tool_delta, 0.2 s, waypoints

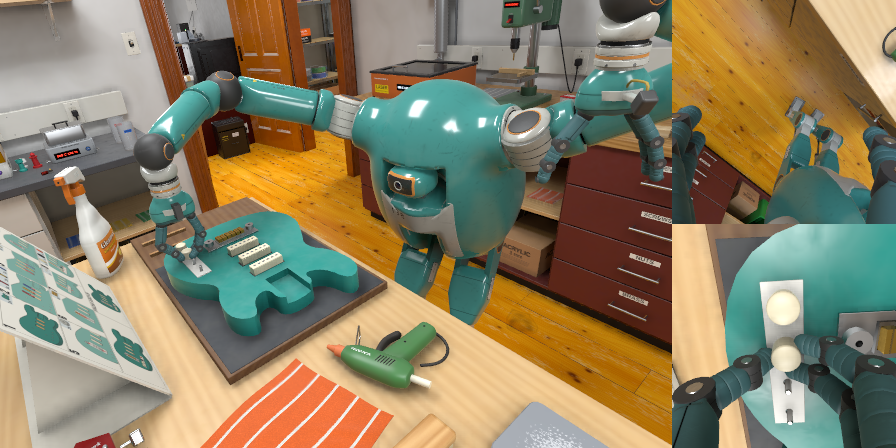R -382 457 769, -1 100 0, 78 1 63, 9, tips 0 -14 144, 12 16 145, -12 8 144. L 362 263 571, 0 100 0, -99 0 13, 126, tips 0 75 145, 12 -74 147, -12 -74 147. Base. Camera 1397, -5 48 88, 99 11 0

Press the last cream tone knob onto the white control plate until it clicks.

R501500502499500500491t500517492i500483494m500494498 L501501500 B500500500
